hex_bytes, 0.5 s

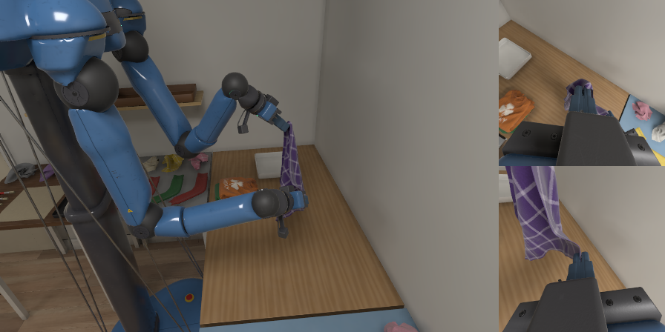R 147 593 736, 57 50 65, 81 -45 -37, 2. L 93 391 871, 65 70 30, 46 -4 -89, 2. Camera 895, -2 53 85, 100 5 0

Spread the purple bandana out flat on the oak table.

8E28907EC8DB7155A1FD372B6457DD7897AEA80FFF
